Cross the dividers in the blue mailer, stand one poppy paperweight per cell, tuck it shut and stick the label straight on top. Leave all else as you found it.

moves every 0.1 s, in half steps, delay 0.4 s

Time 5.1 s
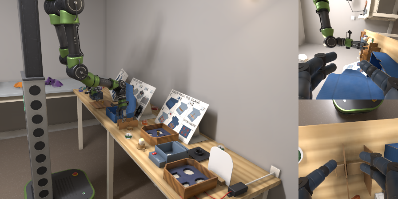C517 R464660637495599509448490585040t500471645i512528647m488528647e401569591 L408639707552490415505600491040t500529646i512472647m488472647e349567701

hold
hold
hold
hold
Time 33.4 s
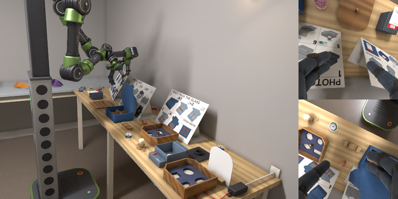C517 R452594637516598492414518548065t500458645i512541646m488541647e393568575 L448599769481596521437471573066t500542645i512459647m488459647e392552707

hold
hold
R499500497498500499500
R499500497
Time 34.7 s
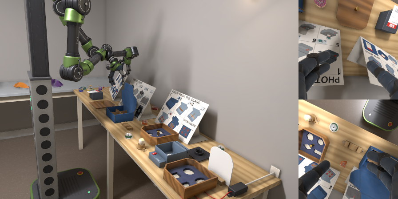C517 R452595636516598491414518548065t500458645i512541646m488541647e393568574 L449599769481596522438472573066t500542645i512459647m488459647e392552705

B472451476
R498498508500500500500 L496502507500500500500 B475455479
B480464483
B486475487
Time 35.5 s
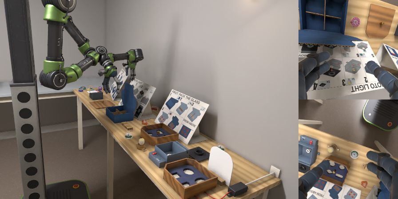C517 R452595580514598490421518558065t500458645i512541646m488541647e386568528 L465598712484596525447471580066t500542645i512459647m488459647e401552659

B518484491
B523479487
L505496487 B528474484
B533469482
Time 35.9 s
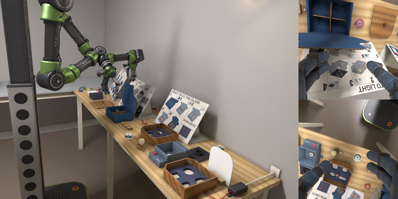C517 R452594576514598489422518560065t500458645i512541646m488541647e386568523 L467599708485596524448471581066t500542645i512459647m488459647e403552654

B538465480
B541463478
B544460476
B547457474
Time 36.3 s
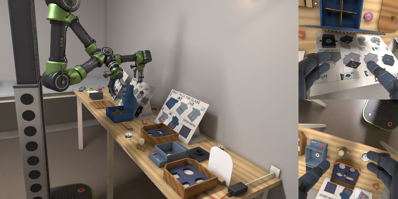C517 R465595568514598489424518563065t500458645i512541646m488541647e396568518 L485599699486596525452471583066t500542645i512459647m488459647e418552647

B549454472
B550453471
B551452471
B552452472
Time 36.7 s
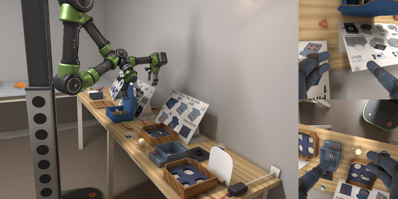C517 R487595552513598487428518568065t500458645i512541646m488541647e415568506 L515599682487596526457471586066t500542645i512459647m488459647e445552634

B551452472
B550454472
B548456473
B546458475
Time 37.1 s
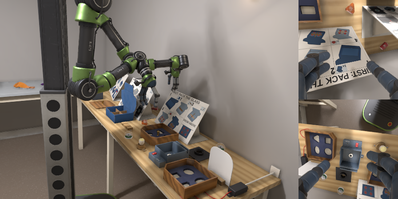C517 R515595526512598486435518574065t500458645i512541646m488541647e442568486 L557599652490596527466471589066t500542645i512459647m488459647e486552610

B543460477
B539464479
B535468481
B530472483
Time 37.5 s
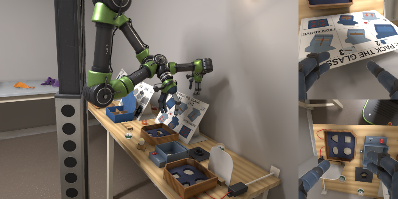C517 R536595505511598486441518579065t500458645i512541646m488541647e457568473 L586599628492596528473471592066t500542645i512459647m488459647e509552594

B525477486
B520482489
B515487492
B509492495
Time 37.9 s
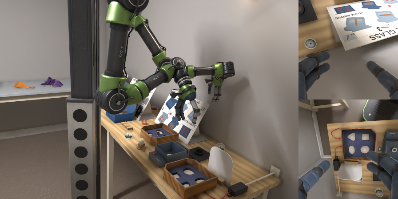C517 R553595484510598485446518583065t500458645i512541646m488541647e471568458 L611599603494596528479471593066t500542645i512459647m488459647e531552575

hold
hold
hold
R498502502 L498502502
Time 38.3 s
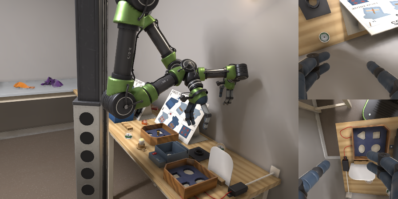C517 R561595473509598485449518584065t500458645i512541646m488541647e479568449 L624599590495596529482471594066t500542645i512459647m488459647e543552564

R500512500e504512504 L500510498e506508500
R502524498e502524502 L502522498e504522500
R500534498e502538502 L500534498e502536500
R498544498e500544500 L498544500e502544500
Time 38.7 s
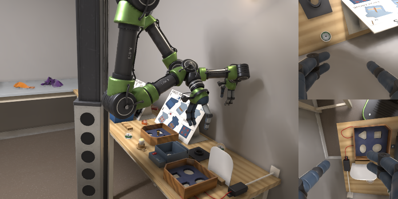C517 R561594472509598485450518585065t500458645i512541646m488541647e479568448 L624599589495596528482471594066t500542645i512459647m488459647e544552563

R496554500e498548500 L496554500e502548500
R496560500e498550500 L496558500e502548500
R496556500e500550500 L496554500e502548500
R498550500e502550502 L498550500e502548500
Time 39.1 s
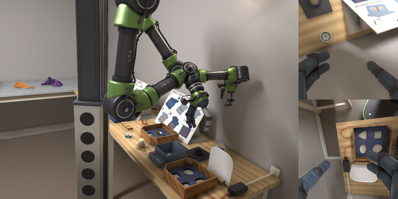C517 R562598472509598485450518585065t500458645i512541646m488541647e480572449 L625603589495596528482471594066t500542645i512459647m488459647e544555563

R498548500e502550502 L498548500e502548500
R498548500e502550502 L498550500e504548500
R498546500e502550502 L498546500e502548500
R498548500e502550502 L498546500e504548500
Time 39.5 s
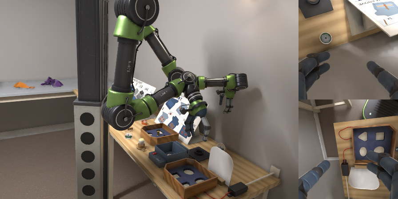C517 R561609472509598485450518585065t500458645i512541646m488541647e479581448 L624613589495596528482471594066t500542645i512459647m488459647e544565563

R498550500e502550502 L498548500e502548500
R498550500e502550502 L498550500e502548500
R498546500e502550502 L498546500e502548500
R498546500e502550502 L498544500e502548500
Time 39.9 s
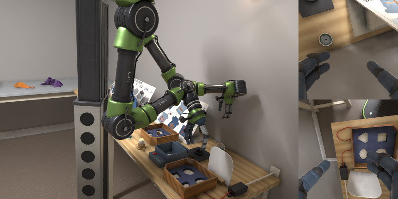C517 R562618472509598485450518585065t500458645i512541646m488541647e479590448 L625622589495596528482471594066t500542645i512459647m488459647e544574563

R498548500e502550502 L498548500e502548500
R498548500e502550502 L498548500e502548500
R498550500e502550502 L498548500e502548500
R498550500e502550502 L498548500e502548500
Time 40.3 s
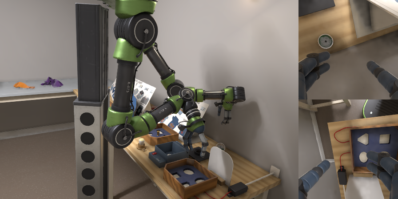C517 R562627472509598485450518585065t500458645i512541646m488541647e479599448 L625631589495596528482471594066t500542645i512459647m488459647e544583563

R498548500e502550502 L498548500e502548500
R498544500e502550502 L498544500e502548500
R498536500e504550504 L498536500e502548500
R498526500e504540504 L498524500e502536500
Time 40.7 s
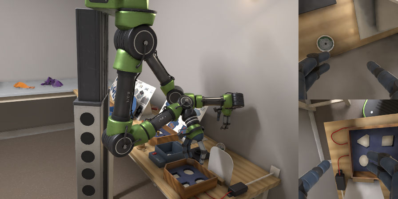C517 R562636472509598485450518585065t500458645i512541646m488541647e479608448 L625640589495596528482471594066t500542645i512459647m488459647e544592563

L498512500
hold
hold
hold
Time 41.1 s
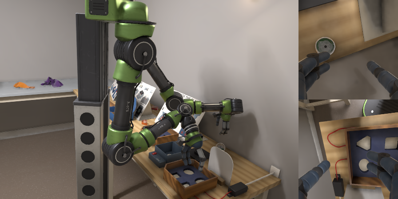C517 R562644472509598485450518585065t500458645i512541646m488541647e479617448 L625649589495596528482471594066t500542645i512459647m488459647e544601563

hold
Lt500485500i500485499m500485499
Lt500488502i500487500m500488500
Lt500488501i500485499m500485499
Lt500488500i500490499m500490499
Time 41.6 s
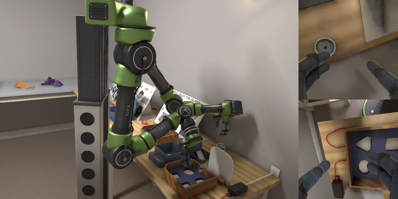C517 R561646472509598485450518585065t500458645i512541646m488541647e480620449 L624650589495596528482471594066t500542645i512459647m488459647e544603563

Lt500486499i500491499m500491499
Lt500486499i500493500m500493500
Lt500487498i500495500m500495500
Lt500487498i500495500m500495500
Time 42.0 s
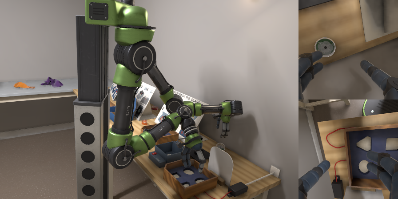C517 R562646472509598485450518585065t500458645i512541646m488541647e480620449 L625650589495596528482471594067t500529647i512445647m488445647e544603563

Li500495500m500495500
Lt500494499i500495500m500495500
Li500495499m500495499
Li500495499m500495499
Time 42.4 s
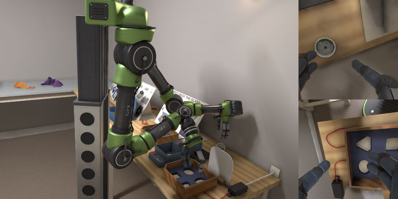C517 R562646472509598485450518585065t500458645i512541646m488541647e480620449 L625650589495596528482471594059t500512645i512436646m488437646e544603563

Li500495499m500495499
Li500496500
Li500496499m500496499
L498498498i500495499m500496499
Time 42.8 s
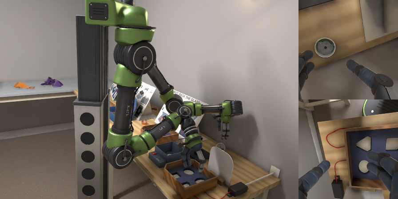C517 R562646472509598485450518585065t500458645i512541646m488541647e480620449 L625650589495596528482471594057t500505644i512430646m488431646e544603563

Li500495498m500496499
Li500495499m500496500
Li500495498m500496499
Lm500496499
Lm500496498
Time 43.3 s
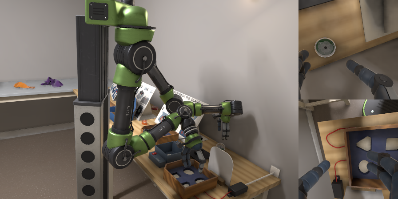C517 R562646472509598485450518585065t500458645i512541646m488541647e480620449 L625650589495596528482471594065t500505644i512422644m488423644e544603563

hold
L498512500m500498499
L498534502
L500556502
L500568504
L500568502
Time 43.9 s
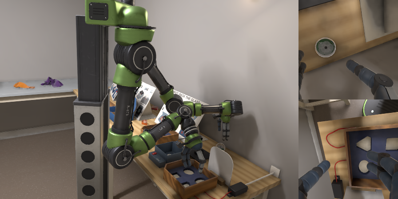C517 R562646472509598485450518585065t500458645i512541646m488541647e480620449 L625650589495596528482471594070t500505644i512417642m488417642e544603563

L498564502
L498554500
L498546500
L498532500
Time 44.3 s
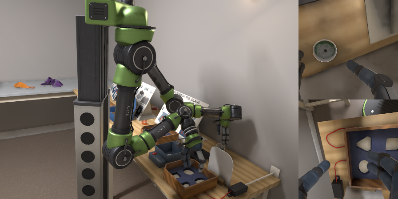C517 R561646472509598485450518585065t500458645i512541646m488541647e480620449 L625659589495596529482471594071t500505644i512417642m488416642e545603563

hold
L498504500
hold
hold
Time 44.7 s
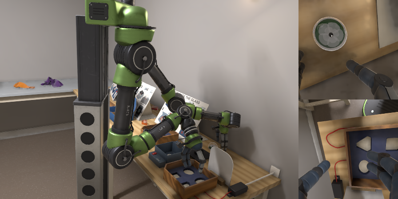C517 R562646472509598485450518585065t500458645i512541646m488541647e480620449 L625671590495596529482471594071t500505644i512417642m488416642e547601563

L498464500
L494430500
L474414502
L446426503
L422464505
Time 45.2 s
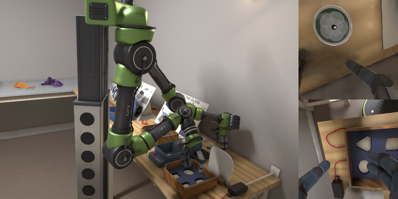C517 R561646472509598485450518585065t500458645i512541646m488541647e480620449 L625672590495596528482471594071t500505644i512417642m488416642e548601563

L412504507502500502500
L434544505
L466564504
L490566500
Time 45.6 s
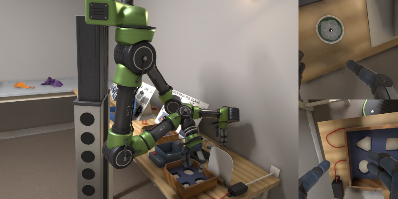C517 R562646472509598485450518585065t500458645i512541646m488541647e480620449 L619658590495596528482471594071t500505644i512417642m488416642e537608564

L498556500
L500534500
L498514500
hold
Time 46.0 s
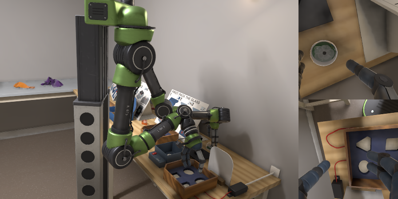C517 R561646472509598485450518585065t500458645i512541646m488541647e480620449 L609664591495596529483470594071t500505644i512417642m488416642e529612564

hold
hold
Lt500493496i500506503m500505503
Lt500482489i500508503m500507503
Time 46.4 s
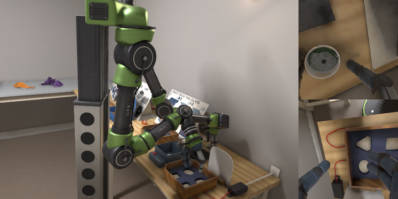C517 R562646472509598485450518585065t500458645i512541646m488541647e480620449 L610672591494595529483470594071t500505644i512417642m488416642e530612564

Lt500483489i500516507m500516507
Lt500487490i500516506m500516506
Lt500490490i500516505m500516505
Lt500487487i500516505m500516505
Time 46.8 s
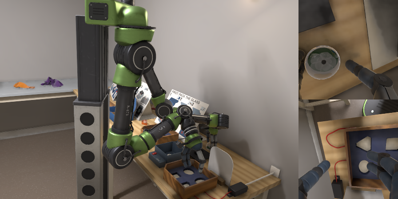C517 R562646472509598485450518585065t500458645i512541646m488541647e480620449 L609672591494596529483470594065t500501642i512419643m488418643e530612564

Lt500487488i500514504m500516505
Lt500488490
Li500515505
hold
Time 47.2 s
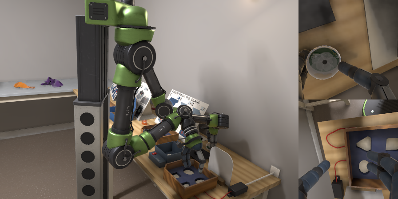C517 R561646472509598485450518585065t500458645i512541646m488541647e480620449 L609672591494596529483471594049t500491635i512426646m488425646e530612564

hold
L498474500
L498444500
L494408500500502498500
L486386500500506498500
L470376502502512498500
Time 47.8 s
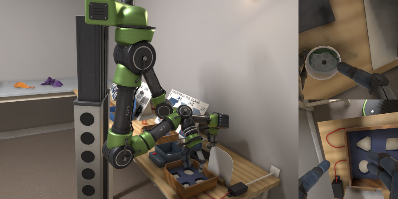C517 R562646472509598485450518585065t500458645i512541646m488541647e480620449 L609672591494596529483471594048t500490633i512425646m488425646e530612564

L454376505502518498500
L448378513504524496500
L448380525504530496500
L455384541506538494500
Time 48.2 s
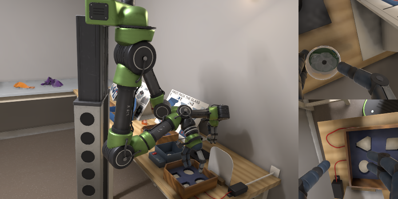C517 R562646472509598485450518585065t500458645i512541646m488541647e480620449 L608656591496596529485471594048t500490633i512425646m488425646e527613564

L463388555508544492500
L469392566508550492500
L473394572508552492500
L473392576508552490500
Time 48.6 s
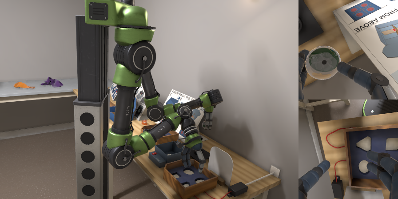C517 R561646472509598485450518585065t500458645i512541646m488541647e480620449 L599634594503595531500469595048t500490633i512425646m488425646e518616565

L473392576508552490500
L473392576508552490500
L473396574508552490500
L475402570508550490500
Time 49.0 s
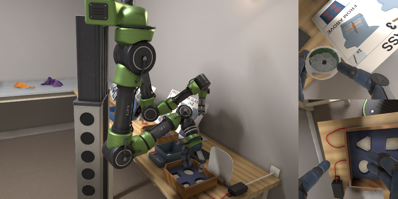C517 R562646472509598485450518585065t500458645i512541646m488541647e480620449 L595614606518593532527464589048t500490633i512425646m488425646e510618568

L479414560508544492500
L485444538506528496500
L492472516
hold
